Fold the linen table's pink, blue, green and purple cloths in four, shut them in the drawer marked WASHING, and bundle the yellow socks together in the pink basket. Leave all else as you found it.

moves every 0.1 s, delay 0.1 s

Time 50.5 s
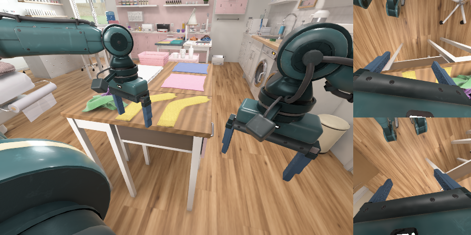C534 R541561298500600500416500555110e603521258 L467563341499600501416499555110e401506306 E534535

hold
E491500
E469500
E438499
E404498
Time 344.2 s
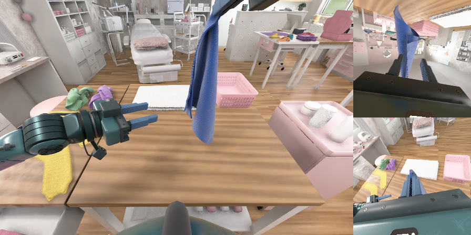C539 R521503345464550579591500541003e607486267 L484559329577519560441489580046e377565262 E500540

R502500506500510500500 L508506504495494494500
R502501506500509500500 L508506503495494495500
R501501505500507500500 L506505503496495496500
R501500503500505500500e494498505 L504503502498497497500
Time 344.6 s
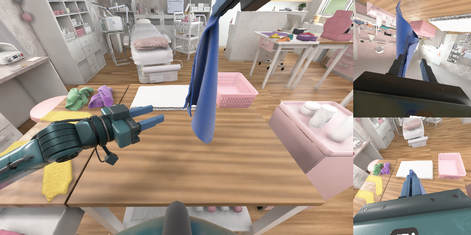C539 R522504348474550583596500529003e602482267 L488561331573518565434499575046e382575264 E500540

R500499501500503500500 L502502501499498498500
hold
R500500500
hold
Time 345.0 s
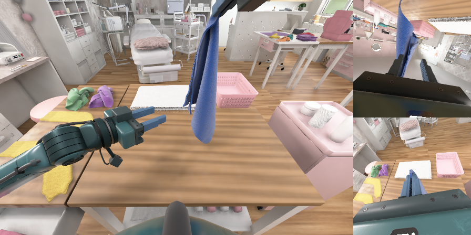C539 R522504348477550583596500527003e602482268 L488562331573517567432501574046e384577264 E500540

hold
hold
hold
hold
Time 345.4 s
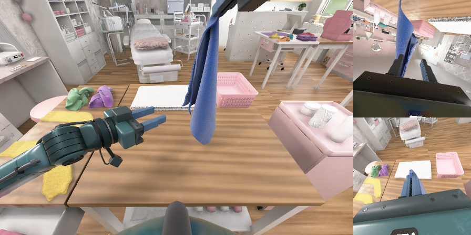C539 R522504348476550583596500527003e602482268 L488562331573517567432500574046e384577264 E500540

hold
hold
hold
hold
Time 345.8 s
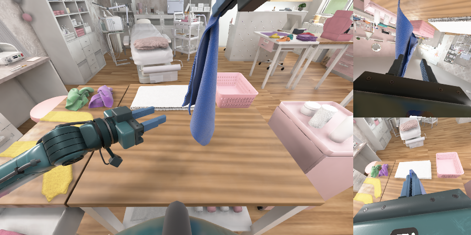C539 R522504348476550583596500527003e602482268 L488562331573517567432500574046e384577264 E500540

hold
hold
hold
hold
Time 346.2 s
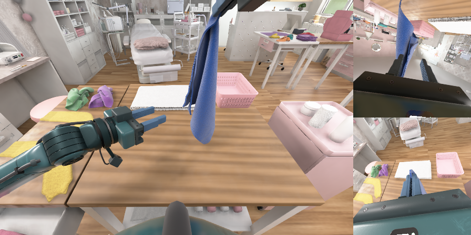C539 R522504348476550583596500527003e602483268 L488562331573517567432500574046e384577264 E500540

hold
hold
hold
hold
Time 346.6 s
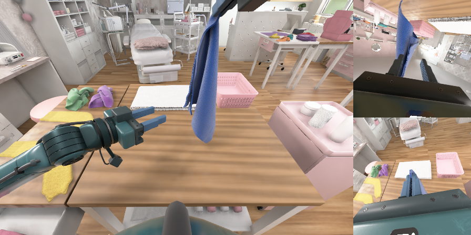C539 R522504348476550583596500527003e602482268 L488562331573517567432500574046e384577264 E500540

hold
hold
hold
hold
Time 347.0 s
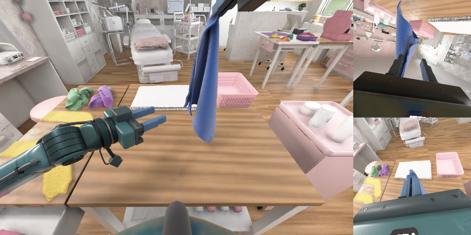C539 R522504348476550583596500527003e602482268 L488562331573517567432500574046e384577264 E500540

hold
hold
hold
hold
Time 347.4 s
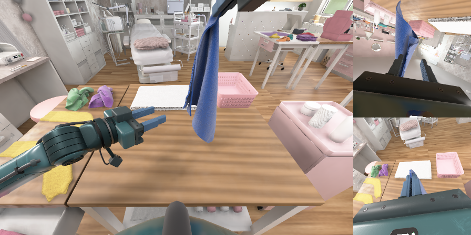C539 R522504348476550583596500527003e602482268 L488562331573517567432500574046e384577264 E500540

hold
hold
hold
hold
hold
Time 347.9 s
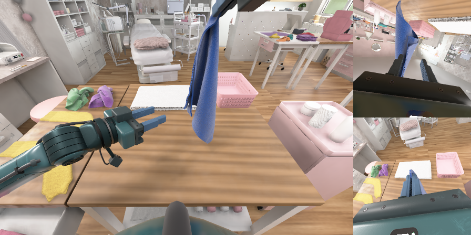C539 R522504348476550583596500527003e602482268 L488562331573517567432500574046e384577264 E500540

hold
hold
hold
hold
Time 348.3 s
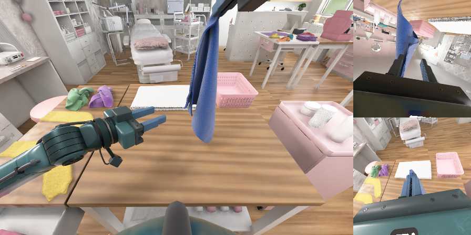C539 R522504348476550583596500527003e602482268 L488562331573517567432500574046e384577264 E500540

hold
hold
hold
hold
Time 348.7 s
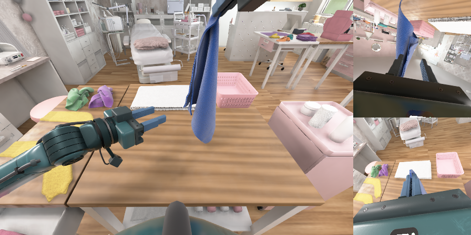C539 R522504348476550583596500527003e602482268 L488562331573517567432500574046e384577264 E500540

hold
hold
hold
hold
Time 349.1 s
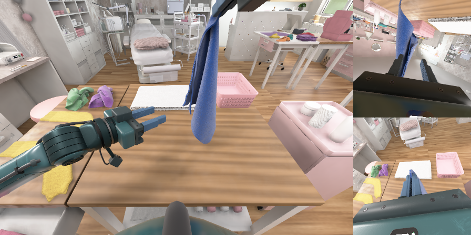C539 R522504348476550583596500527003e602482268 L488562331573517567432500574046e384577264 E500540

hold
hold
hold
hold
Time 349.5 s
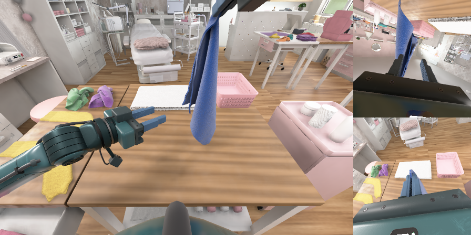C539 R522504348476550583596500527003e602482268 L488562331573517567432500574046e384577264 E500540

hold
hold
L503500505500500500485
L506500510
L509500514500500501500
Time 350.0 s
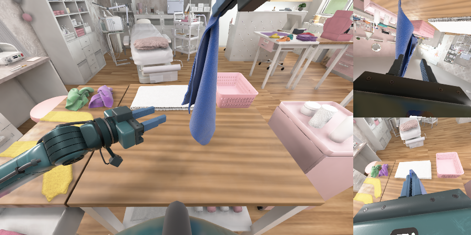C539 R522504348476550583596500527003e602483268 L489562332573517567432500574036e385578266 E500540

L511500517
L513501518
L513501518
L514501517
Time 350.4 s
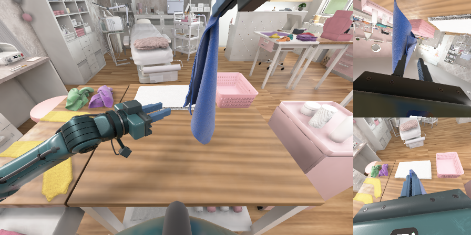C539 R522504348477550583596500527003e602482268 L494562339573518566432500574031e391580273 E500540

L514501517
L516503515
L517504513
L516504513
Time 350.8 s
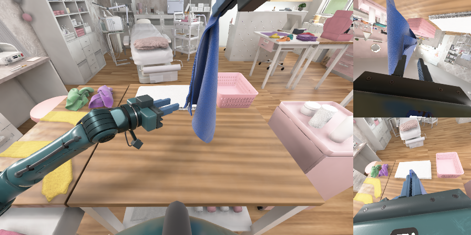C539 R522504348477550583596500527003e602482268 L500563346573518567432500574031e399583279 E500540

L515504515
L510503518
L506503519
L505503515
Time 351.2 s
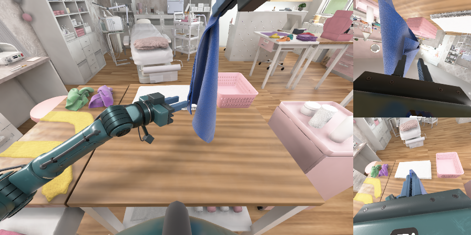C539 R522504348476550583596500527003e602482268 L506565353572518567432499574031e405583284 E500540

L507502508
L505501503
hold
hold
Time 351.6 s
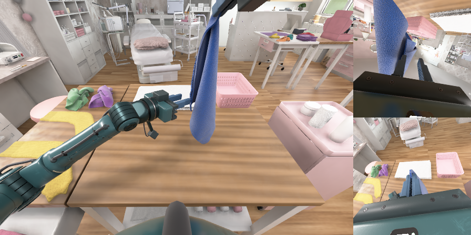C539 R522504348476550583596500527003e602482268 L508565357573518566433499574031e407583286 E500540

hold
hold
hold
hold
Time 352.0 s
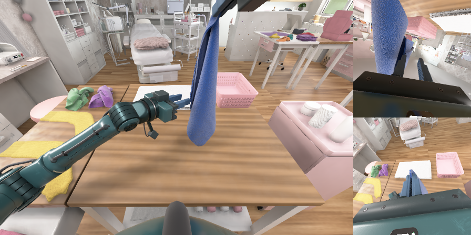C539 R522504348476550583596500527003e602482268 L508565357573518567432499574031e407583286 E500540

hold
hold
hold
hold
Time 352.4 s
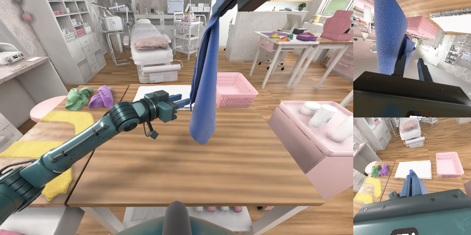C539 R522504348476550583596500527003e602483268 L508565357573518567432499574031e407583286 E500540

hold
hold
hold
hold
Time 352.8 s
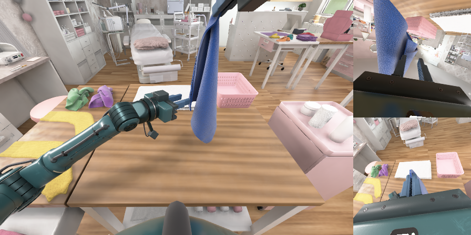C539 R522504348476550583596500527003e602482268 L508565357573518567432499574031e407583286 E500540

hold
hold
hold
hold
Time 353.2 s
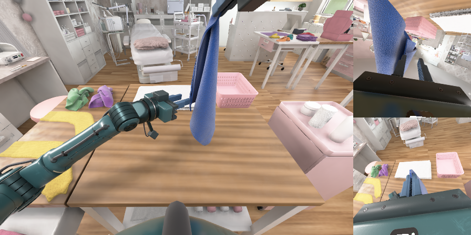C539 R522504348476550583596500527003e602482268 L508565357573518567432499574031e407583286 E500540

hold
hold
hold
hold
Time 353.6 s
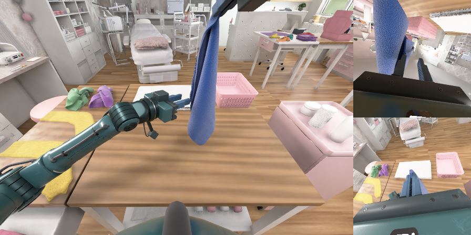C539 R522504348476550583596500527003e602482268 L508565357573518567432499574031e407583286 E500540

hold
hold
L498499497
L496498494
